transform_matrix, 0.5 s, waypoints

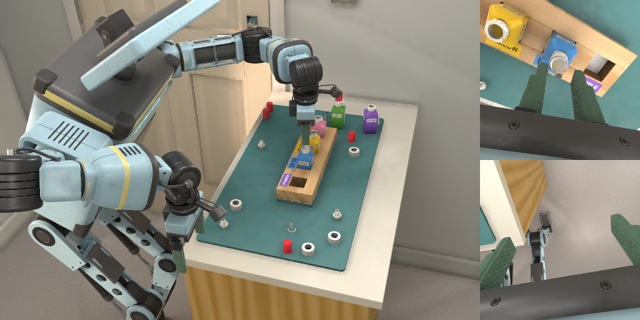R 385 -314 181, 0 0 -100, 0 -100 0, 110. L 550 184 156, 0 0 -100, 19 -98 0, 28. Base. Camera 775 -1111 1074, -25 76 -60, 96 27 -6
right matrix: 1.000 -0.001 0.004 0.385 -0.001 -1.000 -0.001 -0.314 0.004 0.001 -1.000 0.181; gripper: 0.110
left matrix: 0.982 0.189 0.004 0.550 0.189 -0.982 0.003 0.184 0.004 -0.002 -1.000 0.156; gripper: 0.028
base: 0.000 0.000 0.000

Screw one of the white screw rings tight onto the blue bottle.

right matrix: 1.000 -0.001 0.004 0.384 -0.001 -1.000 0.000 -0.314 0.004 0.000 -1.000 0.181
left matrix: 0.982 0.189 0.004 0.490 0.189 -0.982 0.004 0.123 0.004 -0.003 -1.000 0.175
